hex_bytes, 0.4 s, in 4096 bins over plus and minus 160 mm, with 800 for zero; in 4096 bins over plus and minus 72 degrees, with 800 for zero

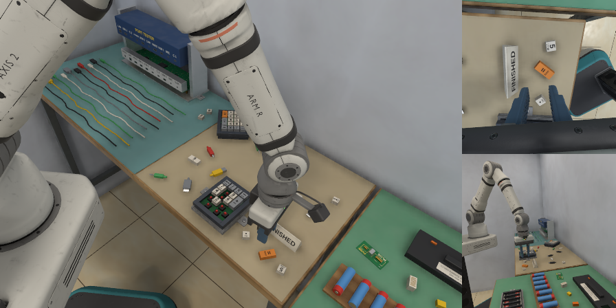R 100 589 381, -1 100 1, -56 0 -83, 28. Base. Camera 1479, 3 69 72, 100 -4 0

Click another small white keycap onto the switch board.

A8692391B80580379FBED800800800
